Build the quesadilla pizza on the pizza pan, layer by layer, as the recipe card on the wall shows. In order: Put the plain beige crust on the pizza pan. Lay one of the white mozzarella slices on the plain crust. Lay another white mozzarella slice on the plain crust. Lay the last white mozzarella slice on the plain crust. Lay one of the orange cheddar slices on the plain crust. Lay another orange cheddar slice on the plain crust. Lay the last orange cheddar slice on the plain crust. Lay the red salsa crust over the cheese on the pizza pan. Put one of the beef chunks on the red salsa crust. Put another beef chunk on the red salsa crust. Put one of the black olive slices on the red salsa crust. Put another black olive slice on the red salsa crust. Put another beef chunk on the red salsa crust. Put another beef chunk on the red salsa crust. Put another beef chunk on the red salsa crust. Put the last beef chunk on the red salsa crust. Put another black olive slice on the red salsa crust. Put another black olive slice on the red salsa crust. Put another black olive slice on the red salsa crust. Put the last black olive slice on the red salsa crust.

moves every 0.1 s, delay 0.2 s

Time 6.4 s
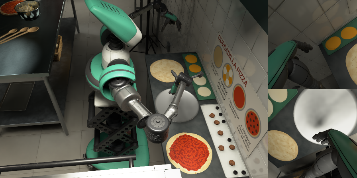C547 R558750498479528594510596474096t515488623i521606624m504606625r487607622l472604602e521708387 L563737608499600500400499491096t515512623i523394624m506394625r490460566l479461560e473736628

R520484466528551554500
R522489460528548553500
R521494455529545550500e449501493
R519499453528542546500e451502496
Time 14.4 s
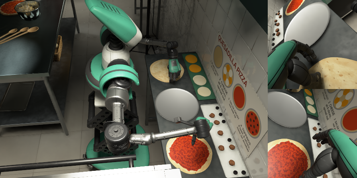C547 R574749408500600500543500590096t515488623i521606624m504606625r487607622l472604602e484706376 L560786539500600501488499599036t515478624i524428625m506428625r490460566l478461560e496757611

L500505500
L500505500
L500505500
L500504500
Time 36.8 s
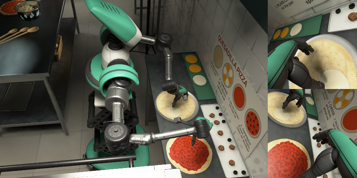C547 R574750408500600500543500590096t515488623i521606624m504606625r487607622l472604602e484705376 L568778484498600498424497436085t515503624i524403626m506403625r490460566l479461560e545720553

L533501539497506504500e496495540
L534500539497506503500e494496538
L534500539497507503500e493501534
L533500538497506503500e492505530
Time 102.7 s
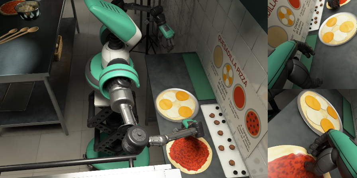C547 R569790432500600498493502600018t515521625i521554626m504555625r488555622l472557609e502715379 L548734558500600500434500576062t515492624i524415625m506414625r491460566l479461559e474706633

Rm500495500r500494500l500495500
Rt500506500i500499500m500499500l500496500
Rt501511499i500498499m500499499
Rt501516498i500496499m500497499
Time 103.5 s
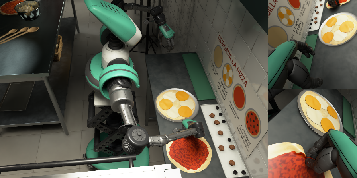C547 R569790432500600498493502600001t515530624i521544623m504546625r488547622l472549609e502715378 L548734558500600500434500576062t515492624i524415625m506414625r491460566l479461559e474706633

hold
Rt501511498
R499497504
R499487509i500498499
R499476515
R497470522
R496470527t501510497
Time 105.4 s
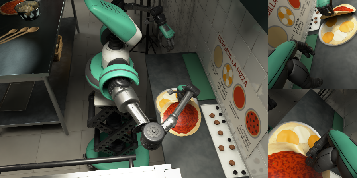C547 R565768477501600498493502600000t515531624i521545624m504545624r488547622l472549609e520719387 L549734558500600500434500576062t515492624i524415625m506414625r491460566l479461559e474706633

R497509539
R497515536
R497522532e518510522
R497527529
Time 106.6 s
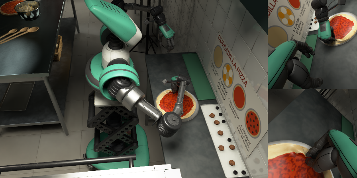C547 R563787512500600499493501600000t515531624i521545624m504545624r488547622l472549609e540733410 L549734558500600500434500576062t515492624i524415625m506414625r491460566l479461559e474706633

hold
hold
hold
R500499500
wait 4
R500498500t501509498i501500500m500502500r500502500l499502500
R500496500t500501499i501511503m500512502r500507500l498508501
R500493499t500493500i500523503m500520502r499524502l499520501
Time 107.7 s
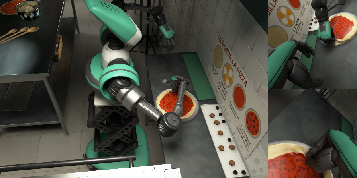C547 R563787512500600499493501600000t515531624i521545624m504545624r488547622l472549609e540733410 L549734558500600500434500576062t515492624i524415625m506414625r491460566l479461559e474706633

R500491496t500489500i500525502m500521501r499526501l500521500
R500491491i499519499m500513499r500517499
R501492486t500495500m500509499l501508499
R501497485l501504499
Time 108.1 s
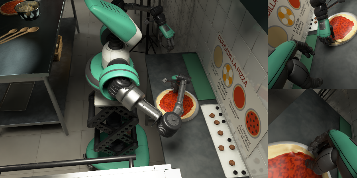C547 R563784511500600499493501600027t515524624i521566627m504566626r487571623l471569610e540732409 L549734558500600500434500576062t515492624i524415625m506414625r491460566l479461559e474706633

R501503487i500501500
R501508492498500500500
R501510497497500500500
R500509500
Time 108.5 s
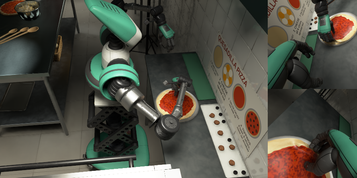C547 R563783505500600499493501600036t515521624i521572626m504572625r487573622l472575609e537730405 L548734558500600500434500576062t515492624i524415625m506414625r491460566l479461559e474706633

R500508500
R500505500
hold
hold
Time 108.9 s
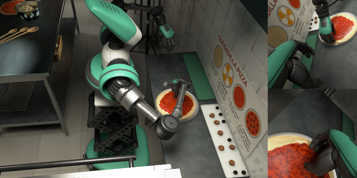C547 R563787505500600496493504600037t515521624i521573626m504572625r487573622l472575609e537731405 L549734558500600500434500576062t515492624i524415625m506414625r491460566l479461559e474706633

hold
Ri501499499
hold
R499497500
R499493500
R500486499e502491498
R500480497
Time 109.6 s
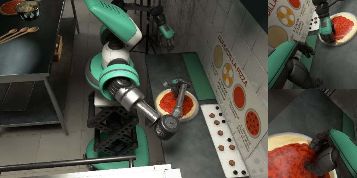C547 R563787505500600496493504600036t515521624i522572625m504572625r487573622l472575609e537732405 L549734558500600500434500576062t515492624i524415625m506414625r491460566l479461559e474706633

R501477491
R501478485
R501484483
R501490485
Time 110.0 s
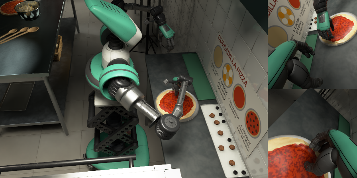C547 R563778502501600496493504600036t515521624i522572625m504572625r487573622l472575609e537728403 L549734558500600500434500576062t515492624i524415625m506414625r491460566l479461559e474706633

R501495492
hold
R500500500
hold
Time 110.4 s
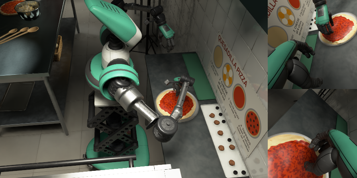C547 R564775497500600497493503600036t515521624i522572625m504572625r487573622l472575609e534725399 L548734558500600500434500576062t515492624i524415625m506414625r491460566l479461559e474706633

Ri499501501
Rt500497501i499505502m500496498r500499500
Rt500487502i498516502m501483487r501487493l501494499
Rt500476501i496526500m502472468r502470475l505475490
Rt501473498i495525497m502478459r503469455l507466472
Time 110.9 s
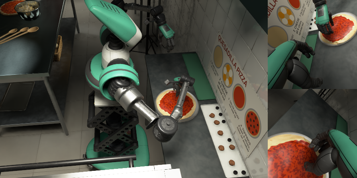C547 R564775497500600496493504600039t515519625i521576626m504570623r487572621l472575609e534725399 L548734558500600500434500576062t515492624i524415625m506414625r491460566l479461559e474706633

Rt500480496i496517496m501490466r502484459l505472459
Rt500489497m501498485r501496474l502489466
Rm500499494r500501488l500499480
Rm500500497r500500495l500501492
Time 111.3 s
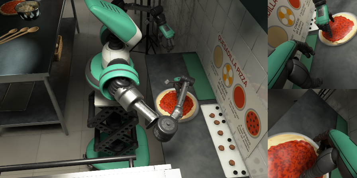C547 R564775497500600496493504600067t515490624i516601625m506544579r490540575l479538573e534725399 L549734558500600500434500576062t515492624i524415625m506414625r491460566l479461559e474706633

Rr500501497l500501497
Rl500500498
Rm500500499r500500499
hold
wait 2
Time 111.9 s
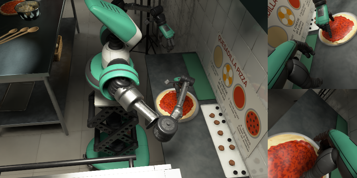C547 R564775497500600496493504600071t515487623i515604624m506544574r490540566l478539560e534725399 L549734558500600500434500576062t515492624i524415625m506414625r491460566l479461559e474706633

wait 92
R502487497t500510502i500495501
R505477491500502500500t500516502i500489501
R513481477500511500500t500515499i500488501
R520493463500522500500t500511494i500492498
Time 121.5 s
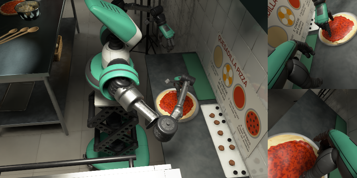C547 R564771497500600497493504600064t515492624i515600626m506544574r490540566l478539560e534725399 L549734558500600500434500576062t515492624i524415625m506414625r491460566l479461559e474706633

R525502456500528500500t500510487i499491490
R525506454500530500500t501511484i500489483
R526508455500531500500t501510488i501490484
R526508456500531499500i501497493
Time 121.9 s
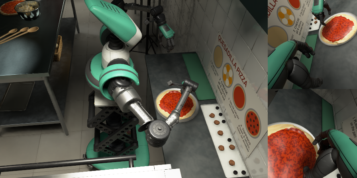C547 R573769481499600497525503597038t515510616i515584620m506544574r490540566l478539560e525721390 L548734558500600500434500576062t515492624i524415625m506414625r491460566l479461559e474706633

R525508456500530499500i501497498
R525508455500530499500i500497499
R525508455500531500500i500499499
R526508455500531500500i500499500
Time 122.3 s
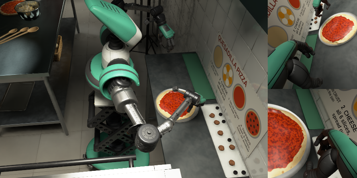C547 R583772462499600498565503576027t516518607i516577608m506544574r490540566l478539560e513718383 L549734558500600500434500576062t515492624i524415625m506414625r491460566l479461559e474706633

R526508456500530499500
R525508456500530499500i500499500
R525508456500531500500e500498500
R525508455500531500500e503498501
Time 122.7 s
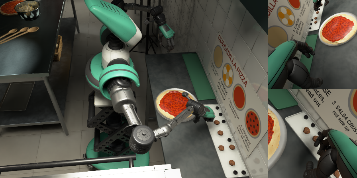C547 R594776443499600499592502540026t516518606i516575608m506544574r490540566l478539560e508716381 L549734558500600500434500576062t515492624i524415625m506414625r491460566l479461559e474706633

R526508455499530500500
R525508456499530500500
R525508456500531500500
R526508456500531500500
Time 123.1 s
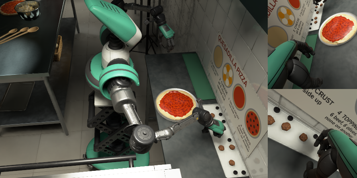C547 R605779424498600499600502496026t516518606i516575608m506543574r490540566l478539560e508716381 L548734558500600500434500576062t515492624i524415625m506414625r491460566l479461559e474706633

R526509457500531500500
R525509457499530500500
R524509458499529500500
R522510463499526499500
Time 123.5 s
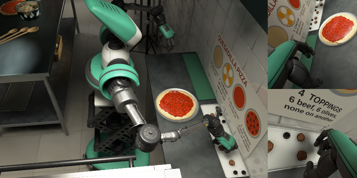C547 R615783405499600501588501452026t516518606i516575608m506543574r490540566l478539560e515719384 L548734558500600500434500576062t515492624i524415625m506414625r491460566l479461559e474706633

R516513474500516499500
R509515485499506500500
R504510494
hold
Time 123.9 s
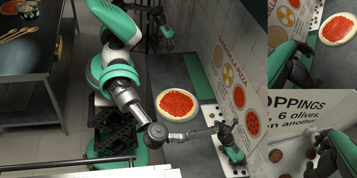C547 R623788390500600501570500428026t516518606i516575608m506543574r490540566l478539560e523723389 L549734558500600500434500576062t515492624i524415625m506414625r491460566l479461559e474706633

hold
hold
hold
R500500500
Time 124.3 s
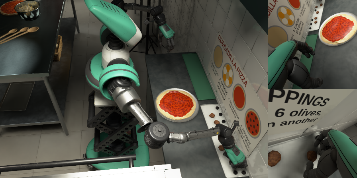C547 R624789390500600500570500428026t516518606i516575608m506543574r490540566l478539560e524724390 L548734558500600500434500576062t515492624i524415625m506414625r491460566l479461559e474706633

R499501499
R498502497
R497502497
R497502497501499500500
R498504498
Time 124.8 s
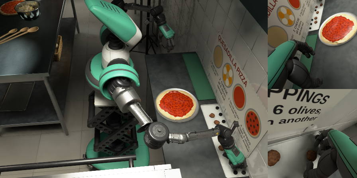C547 R623790389500600499570500428026t516518606i516575608m506543574r490540566l478539560e524724390 L549734558500600500434500576062t515492624i524415625m506414625r491460566l479461559e474706633

R499505499
R500505501
R500505501
R500505500
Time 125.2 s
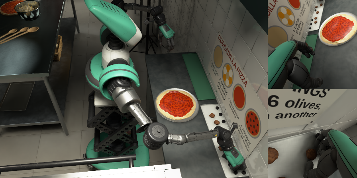C547 R623792388500600500570500429026t516518606i516575608m506543574r490540566l478539560e523725390 L548734558500600500434500576062t515492624i524415625m506414625r491460566l479461559e474706633

R500505499
R500499500
hold
hold
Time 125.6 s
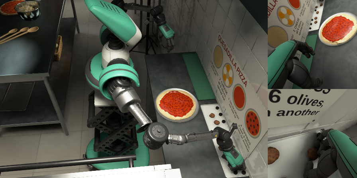C547 R623793388500600500570500429026t516518606i516575607m506543574r490540566l478539560e523725390 L548734558500600500434500576062t515492624i524415625m506414625r491460566l479461559e474706633

hold
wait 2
Rt501504500i501496500
Rt501510500i501490500
Rt501511500i501488500
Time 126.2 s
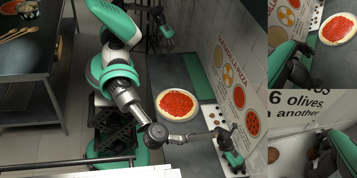C547 R623793389500600500570500429026t516518606i516575608m506543574r490540566l478539560e523725390 L548734558500600500434500576062t515492624i524415625m506414625r491460566l479461559e474706633

Rt501508500i501488500
Ri501495500
Rt500496499i501496498
Rt500498499i501495498m500500498r500500498l501501498
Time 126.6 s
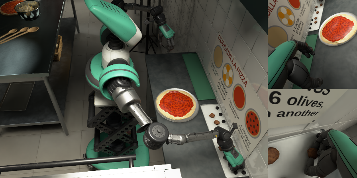C547 R623793389500600500570500429013t517527607i517566609m506543574r490540566l478539560e523725390 L549734558500600500434500576062t515492624i524415625m506414625r491460566l479461559e474706633

Rt500500499i501494498m500500497r500500497
Rt500502499m500500497r500500497l501500497
Rt500502499m500500497r500500497l500500498
Rr500501498
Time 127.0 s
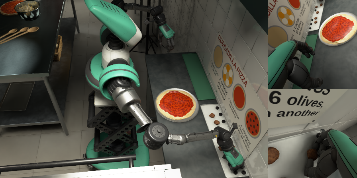C547 R623793389500600500570500429014t517524607i518563608m506543572r490540564l479539558e523725390 L549734558500600500434500576062t515492624i524415625m506414625r491460566l479461559e474706633

R499495500l500501499
R498483502m500500499
R493475510r500500499
R483477526
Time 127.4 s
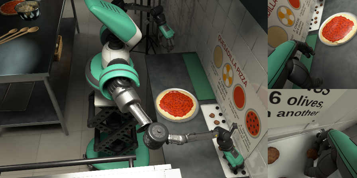C547 R623792389500600500570500429013t517524607i518563608m506543569r490541562l479540556e523725390 L549734558500600500434500576062t515492624i524415625m506414625r491460566l479461559e474706633

R474484539500499500500
R470492546500498501500
R469498548500498501500
R468501548
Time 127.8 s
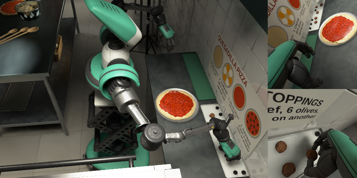C547 R616783398501600500571500429013t517524607i518562608m506543569r490541561l479540556e519722386 L549734558500600500434500576062t515492624i524415625m506414625r491460566l479461559e474706633

R468501548500499501500
R468501548500498501500e503501502
R468501548e507501504
R469501549500498501500
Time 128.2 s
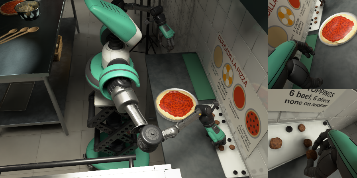C547 R603783418501600500572499431013t517524607i518562608m506543569r490541561l479540556e516722385 L549734558500600500434500576062t515492624i524415625m506414625r491460566l479461559e474706633

R468501549
R468501548500499502500
R469501548500499501500
R468501549500498501500
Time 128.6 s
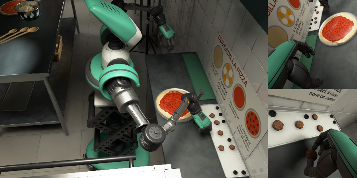C547 R590783439501600500574499432013t517524607i518562608m506543569r490541561l479540556e520724388 L548734558500600500434500576062t515492624i524415625m506414625r491460566l479461559e474706633

R468501548500498501500
R469500548500498501500e524516528
R470503546e524516532
R473507542500499501500e522515533
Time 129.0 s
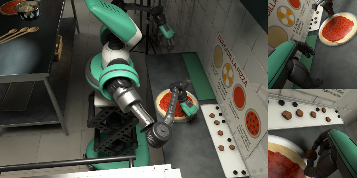C547 R577783459501600500575499434013t517524607i518562608m506543569r490541561l479540556e528731396 L549734558500600500434500576062t515492624i524415625m506414625r491460566l479461559e474706633

R478513533e518509527
R488518519e510505516
R496517507e503504508
R498510501
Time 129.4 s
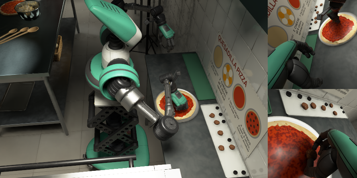C547 R566786477500600500576500435013t517524607i518562608m506543569r490541561l479540556e537737409 L549734558500600500434500576062t515492624i524415625m506414625r491460566l479461559e474706633

R499503500
hold
hold
R500499500i500497499
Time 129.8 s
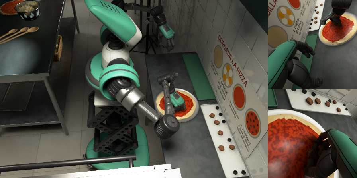C547 R564791478500600500576500435013t517524607i518562608m506543569r490541561l479540556e538738411 L549734558500600500434500576062t515492624i524415625m506414625r491460566l479461559e474706633

Rt499499499i499502499m500500502r500500502l500499501
R500498500t499496500i499509500m500500504r500499503l500500502
R501496499t499494500i499512499m500500502l500500503
R503487498i499510499m500500504r500500502l500500502e503491498
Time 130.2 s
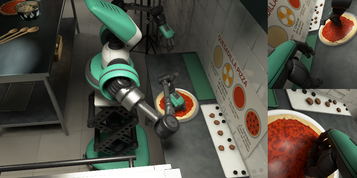C547 R564790479500600500576500435014t517524606i518563608m506543569r490541561l479540556e538738411 L549734558500600500434500576062t515492624i524415625m506414625r491460566l479461559e474706633

R508478496i499505500r500500502e506480496
R523480488l500499501e503477490
R538488480e497481486
R546496475e494487485
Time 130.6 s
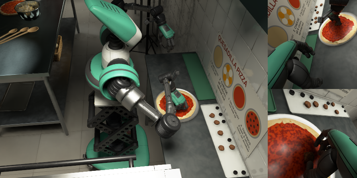C547 R566785478500600500576500435026t516518606i516575607m506543574r490540565l478540558e539734410 L549734558500600500434500576062t515492624i524415625m506414625r491460566l479461559e474706633

R549499475e495490490
R549502475e496493492
R549502475e497494494
R549503475
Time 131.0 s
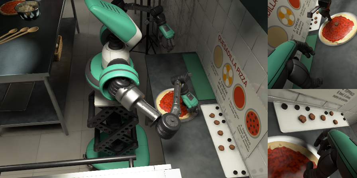C547 R584783468499600500576501435026t516518606i516575608m506543575r490540565l478539559e538728404 L549734558500600500434500576062t515492624i524415625m506414625r491460566l479461559e474706633

R549502475500500498500
R545503476
R540505479
R528510486
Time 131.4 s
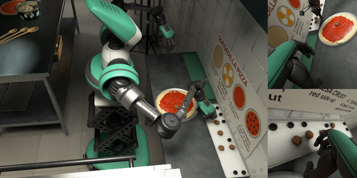C547 R605784457499600500576501435026t516518606i516575608m506543575r490540565l478539559e538726404 L548734558500600500434500576062t515492624i524415625m506414625r491460566l479461559e474706633

R516513492
R507510497
hold
hold
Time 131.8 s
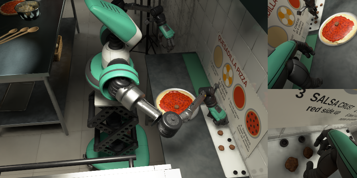C547 R617788451499600500576500435026t516518606i516575608m506543575r490540565l478539559e539727406 L549734558500600500434500576062t515492624i524415625m506414625r491460566l479461559e474706633

hold
hold
hold
R499500500
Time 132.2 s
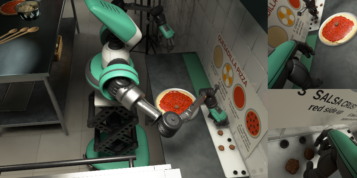C547 R618789450500600499576500435026t516518606i516575608m506543575r490540565l478539559e539727406 L549734558500600500434500576062t515492624i524415625m506414625r491460566l479461559e474706633

hold
hold
R500500500
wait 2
R501502501501500500500
R503503501
R503504500
